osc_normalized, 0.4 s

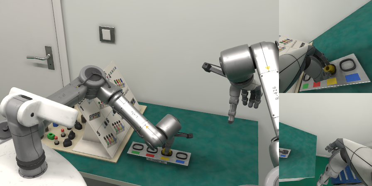R 623 -251 408, 0 0 -100, 100 0 0, 104, tips 9 -10 133, 25 112 135, 7 113 135, -11 113 131. L 680 62 42, -1 6 -100, -74 -68 -3, 21, tips 15 -30 134, 26 -65 136, 7 -68 135, -11 -47 60. Base. Camera -204 -595 959, 64 59 -50, 68 -73 0

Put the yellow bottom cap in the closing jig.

[0.002, -0.001, -0.001, 0.000, 0.000, 0.000, -1.00, 0.000, 0.000, 0.000, 0.000, 0.000, 0.000, 0.000, 0.000, 0.000, 0.000, 0.000, 0.000, 0.005, 0.000, 0.187, 0.000, 0.000, 0.000, 0.24, -0.007, 0.050, -0.007, -0.006, -0.079, -0.007, 0.000, -0.054, 0.001, 0.000, 0.019, 0.044, 0.000, 0.000, 0.000]
